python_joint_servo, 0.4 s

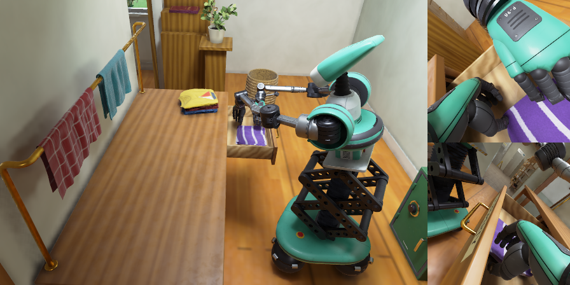R joints 70 40 -58 69 112 -91 -96, 526 -166 714, -9 19 -98, -45 87 21, 38, tips 15 17 125, 21 70 125, 4 70 125, -12 70 121, -27 73 109. L joints 92 -8 -86 34 87 -60 -24, 638 -108 716, -9 20 -98, -44 87 22, 33, tips 15 -23 124, 21 -72 126, 4 -70 125, -12 -70 122, -28 -73 110. Torso joints 138. Base. Camera -54 1373 1737, 41 -69 -59, -85 -53 2
right.servo_j([1.225, 0.691, -1.017, 1.206, 1.949, -1.594, -1.670])
right.gripper.move(0.038)
right.move_thumb(0.015, 0.017, 0.125)
right.move_index(0.021, 0.070, 0.125)
right.move_middle(0.004, 0.070, 0.125)
right.move_ring(-0.012, 0.070, 0.121)
right.move_little(-0.027, 0.073, 0.109)
left.servo_j([1.612, -0.147, -1.497, 0.590, 1.513, -1.041, -0.413])
left.gripper.move(0.033)
left.move_thumb(0.015, -0.023, 0.124)
left.move_index(0.021, -0.072, 0.126)
left.move_middle(0.004, -0.070, 0.125)
left.move_ring(-0.012, -0.070, 0.122)
left.move_little(-0.028, -0.073, 0.110)
torso.move(0.138)
base.move(0.000, 0.000, 0.000)

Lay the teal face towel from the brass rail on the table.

right.servo_j([1.269, 0.725, -1.016, 1.309, 1.911, -1.600, -1.570])
right.gripper.move(0.032)
right.move_thumb(0.015, 0.023, 0.124)
right.move_middle(0.004, 0.071, 0.125)
right.move_ring(-0.013, 0.071, 0.122)
left.servo_j([1.654, -0.028, -1.518, 0.792, 1.547, -1.001, -0.329])
left.gripper.move(0.032)
left.move_index(0.021, -0.070, 0.125)
left.move_little(-0.028, -0.073, 0.109)
